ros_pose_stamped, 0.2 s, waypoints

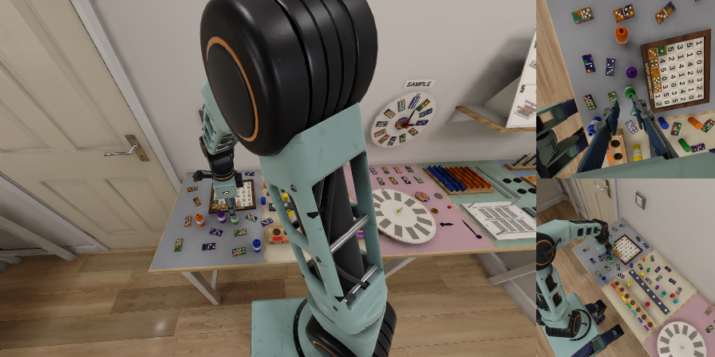R 389 239 959, 1 -1 -100, 99 12 1, 30. Base. Head -3 45. Camera 1 131 1500, 71 -4 -71, -5 -100 0
pose: {position: {x: 0.3887, y: 0.2388, z: 0.9594}, orientation: {x: 0.661, y: 0.750, z: 0.002, w: 0.008}}
gripper: {position: 0.0296}
base: {forward: 0.0000, left: 0.0000, turn_left: 0.000}
head: {pan: -0.053, tilt: 0.785}

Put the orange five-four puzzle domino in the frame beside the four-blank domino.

pose: {position: {x: 0.3329, y: 0.2309, z: 0.9544}, orientation: {x: 0.648, y: 0.761, z: -0.002, w: 0.005}}
base: {forward: -0.0001, left: -0.0002, turn_left: 0.000}
